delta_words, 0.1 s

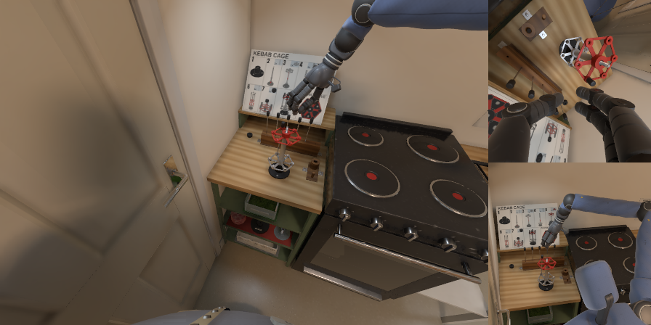R 214 381 675, -40 92 4, -82 -33 -47, 20, tips 0 -22 176, 15 21 178, -15 21 178. Base. Camera 656, 0 71 70, 100 0 0

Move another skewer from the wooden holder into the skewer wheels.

R right 33 down 1 away 20 tipaway 1 cw 9 open 1t500500500i500501500m500500500 B500500500
